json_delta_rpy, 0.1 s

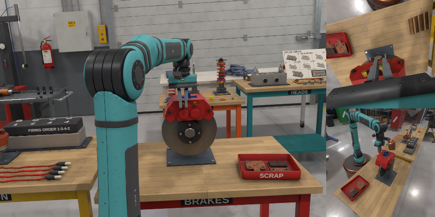R 669 -39 1025, -1 0 -100, -26 97 0, 12. Base. Camera -517 -306 1322, 93 28 -25, 27 -96 -6

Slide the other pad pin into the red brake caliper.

{"arm": {"position": {"x": 3.5, "y": 0.6, "z": -0.1}, "grip": 0.00}}
